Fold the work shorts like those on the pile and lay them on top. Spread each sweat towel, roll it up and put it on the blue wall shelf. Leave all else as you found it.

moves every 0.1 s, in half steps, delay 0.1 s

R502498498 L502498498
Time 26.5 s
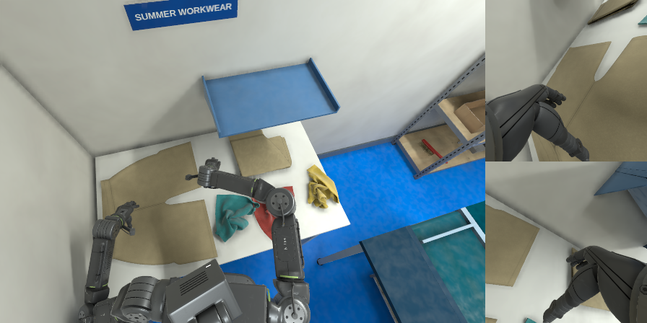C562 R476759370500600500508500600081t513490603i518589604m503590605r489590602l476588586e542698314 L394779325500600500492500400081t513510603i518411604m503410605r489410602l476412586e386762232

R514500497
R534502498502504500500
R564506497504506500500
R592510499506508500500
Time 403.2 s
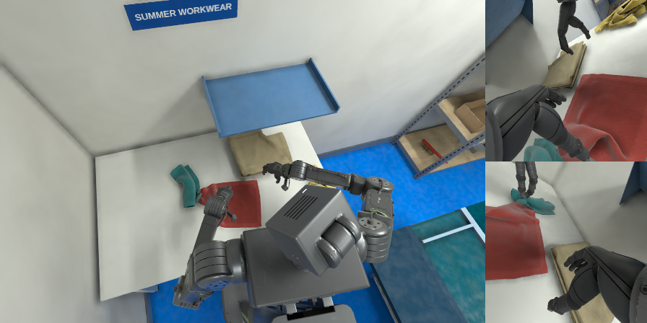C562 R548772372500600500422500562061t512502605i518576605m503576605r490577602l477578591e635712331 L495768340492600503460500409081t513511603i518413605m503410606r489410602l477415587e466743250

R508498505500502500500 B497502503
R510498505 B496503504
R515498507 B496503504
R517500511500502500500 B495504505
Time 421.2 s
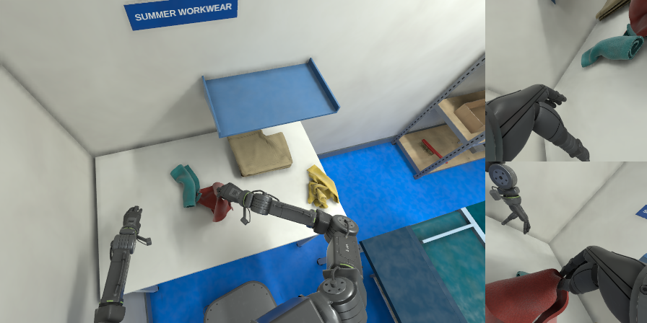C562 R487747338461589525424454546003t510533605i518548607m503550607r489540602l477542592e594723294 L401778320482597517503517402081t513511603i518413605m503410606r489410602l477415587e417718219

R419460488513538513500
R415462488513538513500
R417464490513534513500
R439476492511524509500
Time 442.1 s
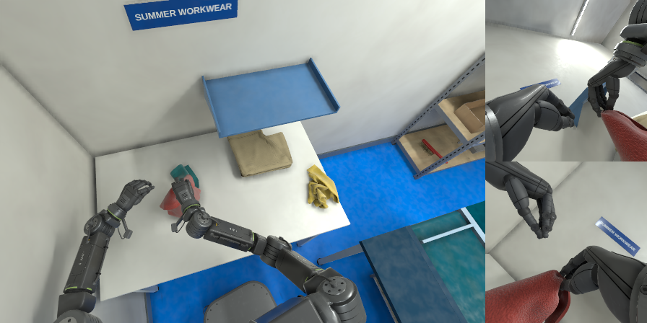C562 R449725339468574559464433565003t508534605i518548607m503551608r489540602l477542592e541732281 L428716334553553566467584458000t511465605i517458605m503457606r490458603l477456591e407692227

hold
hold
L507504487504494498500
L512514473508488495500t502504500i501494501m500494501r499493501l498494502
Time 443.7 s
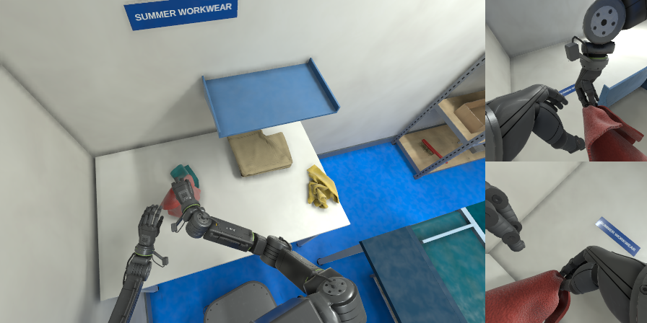C562 R448725340468574559464433565003t508534605i518548607m503551608r489540602l477542592e541732281 L437733314517521596495598480063t513498605i518423605m503423605r490422602l477421590e422728196

L551536482524466498500
L553534490524466498500
L554530498524466498500
L552526504522464498500
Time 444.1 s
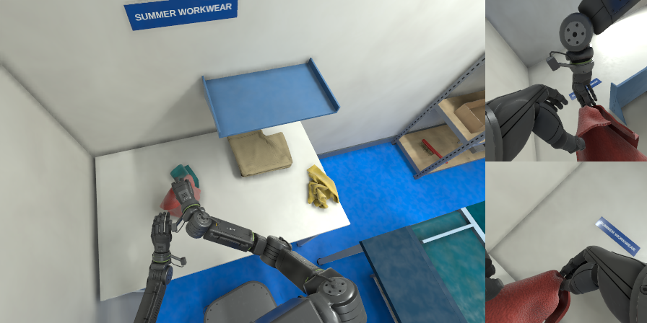C562 R449725339468574559464433565003t508534605i518548607m503551608r489540602l477542592e541732281 L444738311498507600499600493063t513498605i518423605m503423605r490422602l477421590e437739196

L551520512518464501500
L549518516514464501500
L543512519512468501500
L535508518508474501500
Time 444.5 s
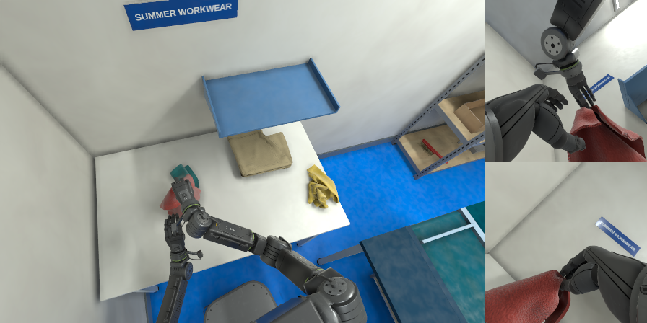C562 R449725340468574559464433565003t508534605i518548607m503551608r489540602l477542592e541732281 L451742313477496597499600503063t513498605i518423605m503423605r490422602l477421590e452745202

L523504512504484502500
hold
hold
hold
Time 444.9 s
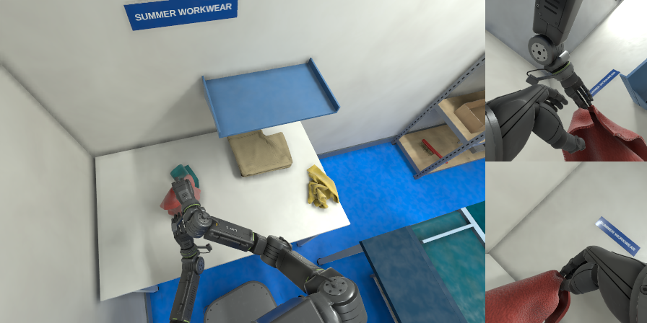C562 R449725340468574559464433565003t508534605i518548607m503551608r489540602l477542592e541732281 L455743315469493595498600506063t513498605i518423605m503423605r490422602l477421590e457746205

L502498498
hold
hold
hold
L504498498
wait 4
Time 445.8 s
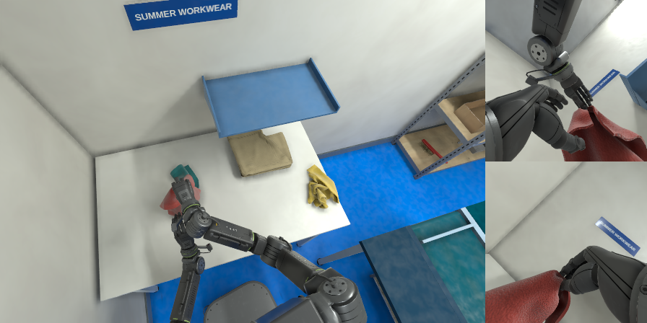C562 R449725340468574559464433565003t508534605i518548607m503551608r489540602l477542592e541732281 L455742315469494595498600506063t513498605i518423605m503423605r490422602l477421590e457746205

L498500506502496500500
L495500512502494502500
L490502523504490502500
L486502531504486502500
L483504537504482502500
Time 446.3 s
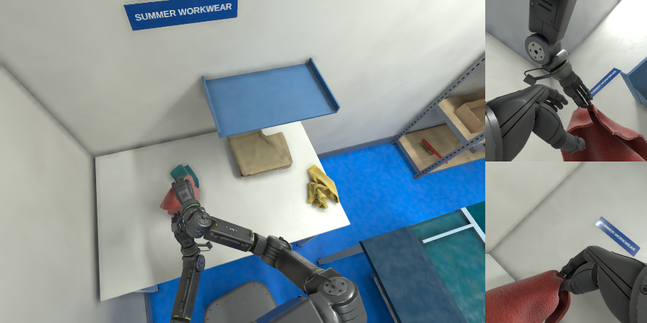C562 R449725340468574559464433565003t508534605i518548607m503551608r489540602l477542592e541732281 L453743318465492593497600508063t513498605i518423605m503423605r490422602l477421590e459745210

L483504539504482502500
L483504539506482504500
L483504537506482504500
L484502533504484502500
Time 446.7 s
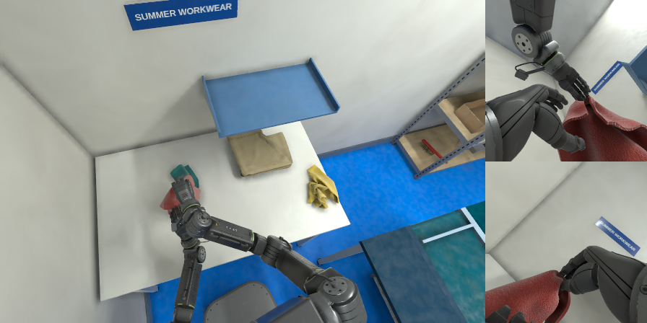C562 R449725340468574559464433565003t508534605i518548607m503551608r489540602l477542592e541732281 L450744324456488589494599511063t513498605i518423605m503423605r490422602l477421590e462743220

L488502525502488502500
L493500515
L498498506500496500500
hold
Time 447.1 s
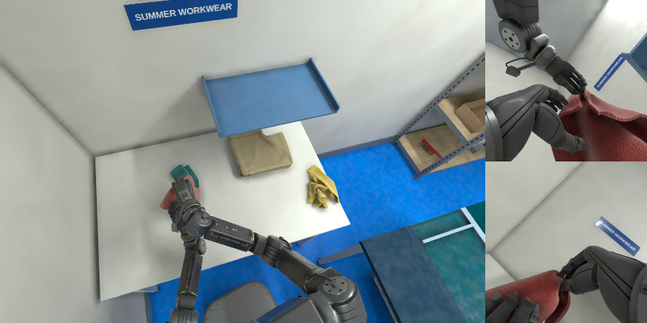C562 R449725340468574559464433565003t508534605i518548607m503551608r489540602l477542592e541732281 L448744328450486586493599512063t513498605i518423605m503423605r490422602l477421590e464741226

hold
hold
hold
hold
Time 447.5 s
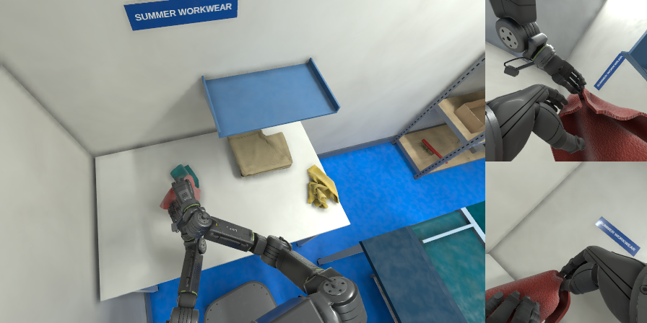C562 R449725340468574559464433565003t508534605i518548607m503551608r489540602l477542592e541732281 L448744329450487585493599511063t513498605i518423605m503423605r490422602l477421590e464740227

hold
hold
L502492496t500496500i500505500m500504500r500504500l500508502
L502488496t500495500i500506500m500505500r500505500l500509502
L502486496t500495500i500506500m500505500r500505500l500508501
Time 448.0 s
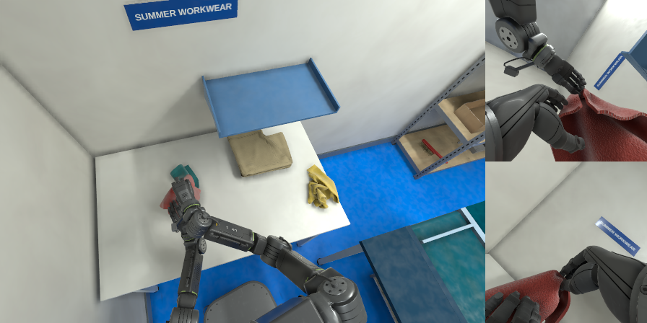C562 R449725340468574559464433565003t508534605i518548607m503551608r489540602l477542592e541732281 L448743329450487585493599511057t513496605i518427605m503426605r490426602l477428592e464741226

L502488498t499495500i500506500m500505500r500505500l500504500
L502488498498500500500t499495500i500505500m500505500r500505500l500503500
L502490498t500496500i500505500m500505500r500505500l500504500
L502490496498500498500t500496500i500505500m500505500r500505500l500504500
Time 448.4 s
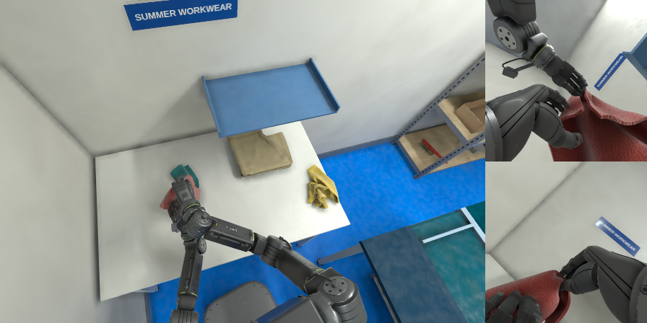C562 R449725340468574559464433565003t508534605i518548607m503551608r489540602l477542592e541732281 L448742328450487586493599511045t512490605i518433605m503432605r490432602l477433592e464741224

L502490498t500496500i500505500m500505500r500505500l500504500
L502488498t500496500i500505500m500505500r500505500l500504500
L502490498t500496500i500505500m500505500r500505500l500504500e492502499
L502490498t500496500i500505500m500505500r500505500l500504500e490502497
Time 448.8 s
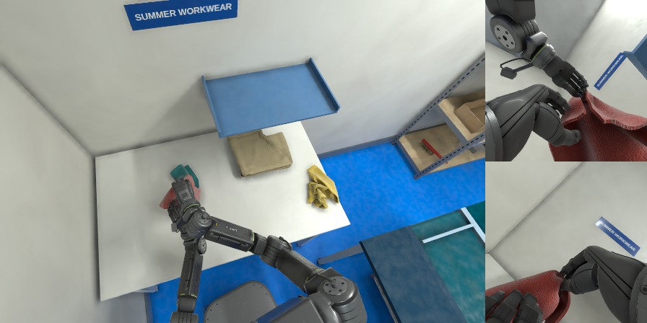C562 R449725340468574559464433565003t508534605i518548607m503551608r489540602l477542592e541732281 L448740328450488586494599510034t513485605i518439605m503438605r490438602l477438592e463742223

L502490498498500500500t500496500i500505500m500505500r500505500l500504500e492502497
L500490498t500495500i500505500m500505500r500505500l500505500
L502490498t500495500i500505500m500505500r500505500l500505500
L502490498t500495500i500505500m500505500r500505500l500506500
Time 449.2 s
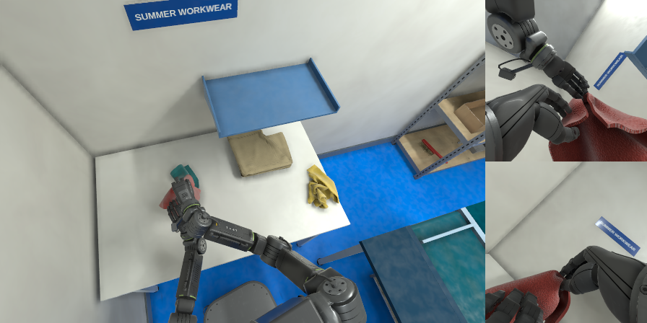C562 R449725340468574559464433565003t508534605i518548607m503551608r489540602l477542592e541732281 L448739328450489586494599509023t513480605i518446605m503444605r490444602l477444592e462742222

L502490498500500498500t500495500i500505500m500505500r500505500l500506500
L502488498t500495500i500505500m500505500r500505500l500506500
L502488498498500498500t500495500i500505500m500505500r500505500l500506500
L502488498t500495500i500505500m500505500r500505500l500506500
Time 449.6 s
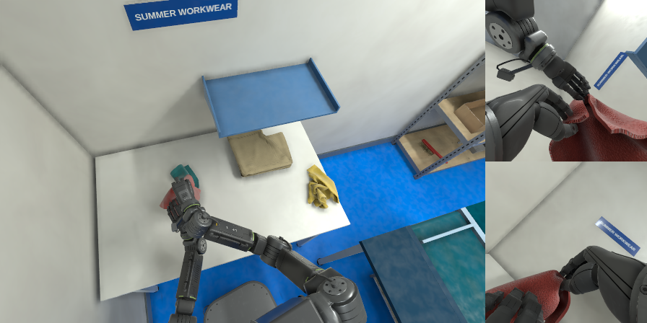C562 R449725340468574559464433565003t508534605i518548607m503551608r489540602l477542592e541732281 L448737328450490586495600509011t513474605i518452605m503450605r490450602l476451592e462743221

L502490498t500495500i500505500m500505500r500505500l500506500
L500492498t500495500i500506500m500505500r500505500l501506500
L500494498t500494500i500506499m500505500r500505500l501505499
Lt500493500i500506499m500505500r500505500
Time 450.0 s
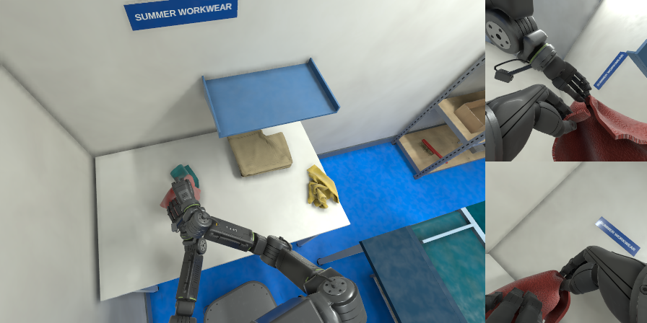C562 R449725340468574559464433565003t508534605i518548607m503551608r489540602l477542592e541732281 L448736328450491586495600508003t513471605i518456606m503456606r490456602l477459592e462743221

L502496498498500500500i500506498m500506499r500505500
Lt500489497i499507498m500503499
L502498498t502474490i498514494m501507496
Lt504463482i497520491m501510494
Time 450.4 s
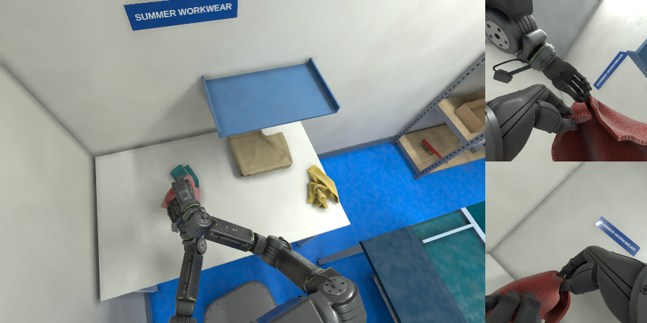C562 R449725340468574559464433565003t508534605i518548607m503551608r489540602l477542592e541732281 L448736328450491586495600507001t513470606i518456606m503458606r490461602l477460591e462743220

Lt505461479i497522489m501511494
hold
hold
hold
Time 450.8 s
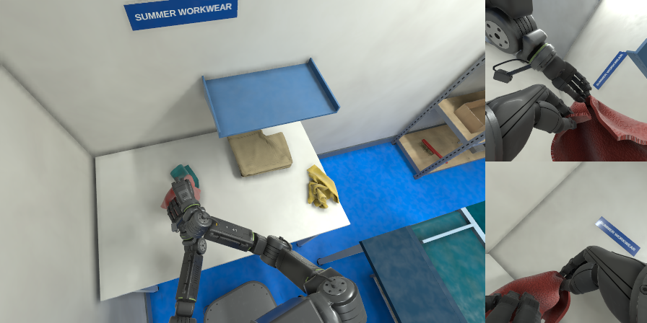C562 R449725340468574559464433565003t508534605i518548607m503551608r489540602l477542592e541732281 L448736328450492586495600507000t513469606i518456606m502459606r490461602l477460591e462743220

hold
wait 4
L498498496498506498500
L494498494496514498500
L487496491494524498500
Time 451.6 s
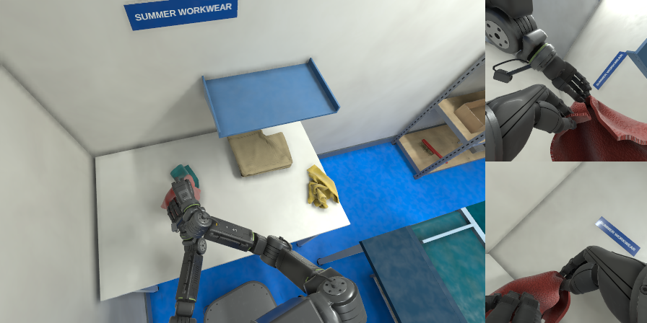C562 R449725340468574559464433565003t508534605i518548607m503551608r489540602l477542592e541732281 L447736328451492587496600507000t513469606i518456606m502459606r490461602l477460591e461743219

L483494487492532499500
L481492487490538497500
L481492487490540497500
L481490489490540497500
